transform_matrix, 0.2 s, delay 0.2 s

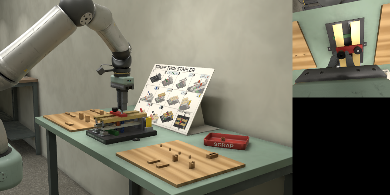R 567 83 124, 0 0 -100, 6 100 0, 24. Base. Camera -118 -1070 373, 56 81 -16, 82 -57 0
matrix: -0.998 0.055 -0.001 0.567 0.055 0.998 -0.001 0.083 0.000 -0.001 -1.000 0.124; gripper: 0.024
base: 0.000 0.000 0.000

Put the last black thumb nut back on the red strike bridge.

matrix: -0.986 0.167 -0.001 0.567 0.167 0.986 -0.001 0.083 0.001 -0.001 -1.000 0.114; gripper: 0.000
